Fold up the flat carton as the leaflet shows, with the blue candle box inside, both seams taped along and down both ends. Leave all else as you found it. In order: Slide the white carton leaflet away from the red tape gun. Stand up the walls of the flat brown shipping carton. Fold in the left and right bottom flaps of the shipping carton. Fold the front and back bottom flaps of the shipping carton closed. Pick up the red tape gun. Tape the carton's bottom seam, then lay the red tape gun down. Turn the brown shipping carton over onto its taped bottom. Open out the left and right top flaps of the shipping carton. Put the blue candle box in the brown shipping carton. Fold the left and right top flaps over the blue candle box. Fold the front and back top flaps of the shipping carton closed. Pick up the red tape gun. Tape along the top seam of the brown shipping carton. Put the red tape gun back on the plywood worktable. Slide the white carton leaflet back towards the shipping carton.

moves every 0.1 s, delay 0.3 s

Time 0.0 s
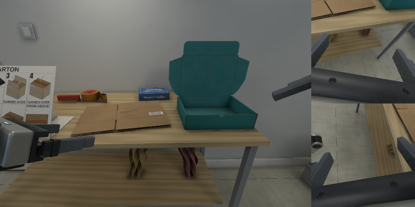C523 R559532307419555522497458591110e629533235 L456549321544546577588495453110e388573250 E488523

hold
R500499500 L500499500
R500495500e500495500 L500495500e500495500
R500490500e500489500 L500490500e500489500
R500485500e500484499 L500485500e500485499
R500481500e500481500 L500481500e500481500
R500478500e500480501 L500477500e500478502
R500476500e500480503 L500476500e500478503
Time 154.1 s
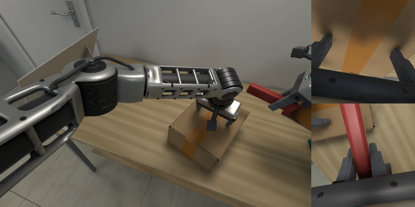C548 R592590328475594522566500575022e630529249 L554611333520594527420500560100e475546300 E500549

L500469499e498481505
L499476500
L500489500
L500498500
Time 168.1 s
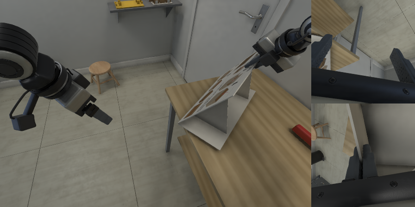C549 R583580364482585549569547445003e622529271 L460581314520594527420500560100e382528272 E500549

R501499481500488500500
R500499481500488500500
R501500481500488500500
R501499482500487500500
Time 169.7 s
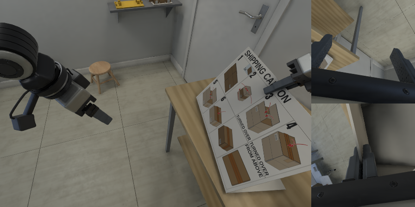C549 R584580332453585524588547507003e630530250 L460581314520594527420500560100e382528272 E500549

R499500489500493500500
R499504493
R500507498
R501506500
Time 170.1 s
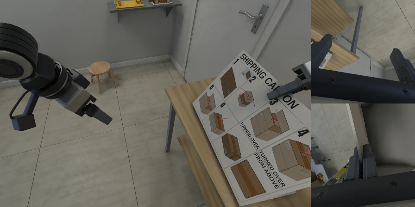C549 R584580327450585518586547519003e630530247 L460581314520594527420500560100e382528272 E500549

R500505500499499500532
hold
R500502500500500500500
hold
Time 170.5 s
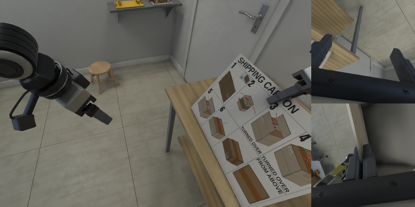C549 R584583325450585516586547521003e630531246 L460581314520594527420500560100e382528272 E500549

R501498499500500500515
R508486497
R515474495
R518470494
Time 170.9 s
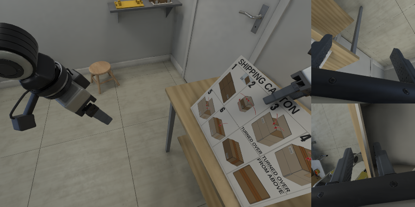C549 R584583325450585516586547521035e630531247 L460581314520594527420500560100e382528272 E500549

R515470496500500499520
R497476502502500494500
R479482508503500489500
R471484510503500487500e496493521
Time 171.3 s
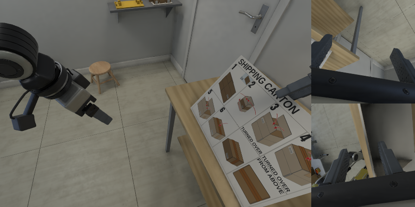C548 R589574323450585516586547521050e631530244 L460581314520594527420500560100e382528272 E500549

R470485511504500487500e494491524
R471485511504500488500e492489528
R473485510504500488500e491489528
R483490506e494495518
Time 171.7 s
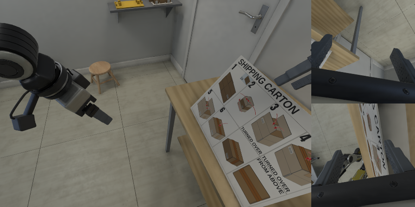C549 R583565325462590519591534523070e630528249 L460581314520594527420500560100e382529272 E500549

R495497502501500498500e498500506
hold
hold
R499500500
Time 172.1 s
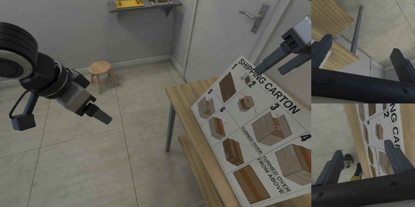C549 R573559329476594524595518525070e627524259 L460581314520594527420500560100e382528272 E500549

hold
hold
hold
hold
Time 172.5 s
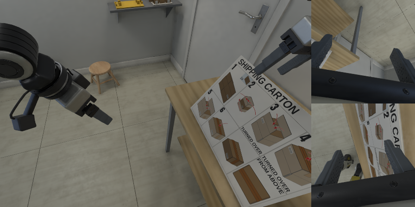C549 R572559329477594525596517524070e627524260 L460581314520594527420500560100e382528272 E500549

hold
hold
hold
hold
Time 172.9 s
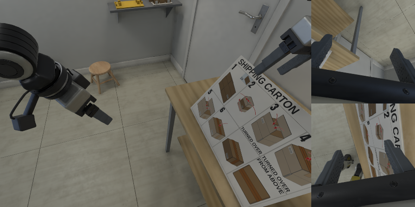C549 R572559329477594525595517524070e627524260 L460581314520594527420500560100e382528272 E500549

hold
hold
hold
hold
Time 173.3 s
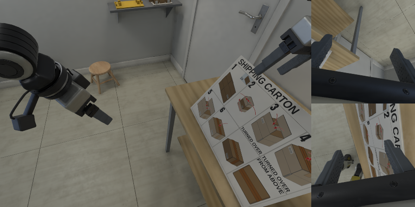C549 R572559329477594525595517524070e627524260 L460581314520594527420500560100e382528272 E500549

done
